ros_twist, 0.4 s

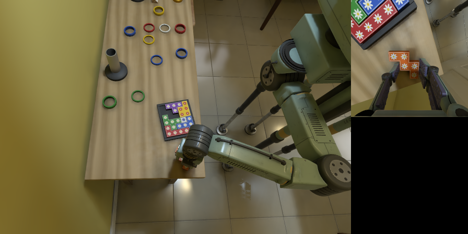R 572 240 28, 0 0 -100, -90 44 0, 47. Base. Camera 699 395 809, -12 -39 -91, -99 9 9

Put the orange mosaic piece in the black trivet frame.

twist: {linear: {x: 0.001, y: -0.001, z: 0.029}, angular: {x: 0.00, y: 0.00, z: -0.03}}
gripper: {position: 0.037}
cmd_vel: {linear: {x: 0.000, y: 0.000}, angular: {z: 0.000}}
